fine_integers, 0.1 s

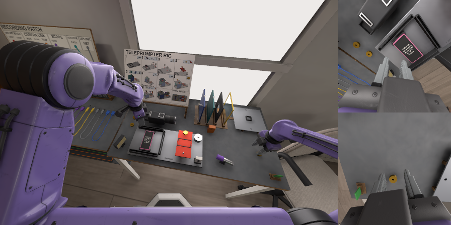R 396 -491 868, 0 1 -100, 100 7 0, 44. L 519 158 957, -1 1 -100, -91 -43 0, 29. Base. Head 0 52. Camera 125 -1 1532, 62 0 -78, 0 -100 0
39606,-49087,86835,-21358,-22932,-101,4399,51892,15784,95749,-26495,16824,129,2875,0,0,0,-2,8991

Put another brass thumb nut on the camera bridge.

38817,-52497,84698,-18343,-25461,8,4398,51932,15840,95709,-26497,16826,144,2875,-3,2,-3,3,8991
